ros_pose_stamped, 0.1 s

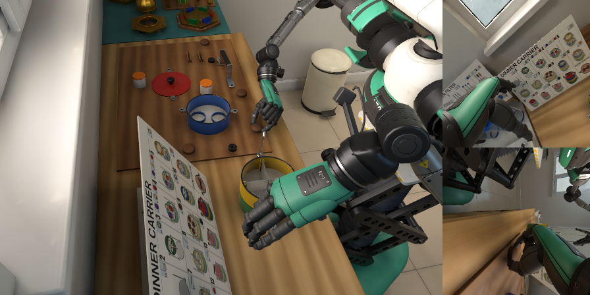R 385 -167 25, 57 34 -75, -50 87 1, 18, tips 15 24 124, 16 70 126, 6 44 67, -9 40 60, -21 40 54. L 505 334 315, 0 0 -100, -100 0 0, 96, tips 15 12 123, 21 -106 124, 4 -106 125, -13 -107 122, -28 -104 102. Base. Camera 669 597 802, -14 -66 -74, -98 18 2
right_pose: {position: {x: 0.3850, y: -0.1671, z: 0.0245}, orientation: {x: -0.242, y: 0.903, z: 0.094, w: 0.342}}
right_gripper: {position: 0.0177}
right_thumb: {thumb_x: 0.0148, thumb_y: 0.0241, thumb_z: 0.1245}
right_index: {index_x: 0.0155, index_y: 0.0696, index_z: 0.1255}
right_middle: {middle_x: 0.0064, middle_y: 0.0439, middle_z: 0.0674}
right_ring: {ring_x: -0.0095, ring_y: 0.0397, ring_z: 0.0598}
right_little: {little_x: -0.0212, little_y: 0.0396, little_z: 0.0544}
left_pose: {position: {x: 0.5047, y: 0.3338, z: 0.3154}, orientation: {x: 0.707, y: -0.707, z: 0.000, w: 0.000}}
left_gripper: {position: 0.0960}
left_thumb: {thumb_x: 0.0151, thumb_y: 0.0120, thumb_z: 0.1231}
left_index: {index_x: 0.0211, index_y: -0.1057, index_z: 0.1242}
left_middle: {middle_x: 0.0040, middle_y: -0.1062, middle_z: 0.1253}
left_ring: {ring_x: -0.0125, ring_y: -0.1069, ring_z: 0.1215}
left_little: {little_x: -0.0281, little_y: -0.1044, little_z: 0.1022}
base: {forward: 0.0000, left: 0.0000, turn_left: 0.000}

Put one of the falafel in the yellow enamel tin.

right_pose: {position: {x: 0.3852, y: -0.1671, z: 0.0362}, orientation: {x: -0.242, y: 0.903, z: 0.094, w: 0.342}}
right_gripper: {position: 0.0027}
right_thumb: {thumb_x: 0.0152, thumb_y: 0.0312, thumb_z: 0.1233}
right_index: {index_x: 0.0162, index_y: 0.0637, index_z: 0.1244}
right_middle: {middle_x: 0.0063, middle_y: 0.0439, middle_z: 0.0644}
right_ring: {ring_x: -0.0095, ring_y: 0.0407, ring_z: 0.0578}
right_little: {little_x: -0.0212, little_y: 0.0406, little_z: 0.0524}
left_pose: {position: {x: 0.5048, y: 0.3339, z: 0.3153}, orientation: {x: 0.707, y: -0.707, z: 0.000, w: 0.000}}
